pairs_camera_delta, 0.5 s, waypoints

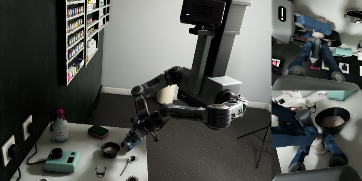R -44 271 1121, -58 50 -65, -82 -30 49, 24. L -29 229 1104, -71 56 43, -28 33 -90, 17. Base. Camera 718, 11 -92 -39

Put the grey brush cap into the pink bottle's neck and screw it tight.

R: position x=+1 y=+0 z=+0 rotation rx=+0.1 ry=-0.1 rz=+0.0 grip=-24 | L: position x=+0 y=+0 z=+0 rotation rx=-2.1 ry=+1.9 rz=-6.3 grip=-17 | base forward=+0 left=+0 turn_left=+0.0
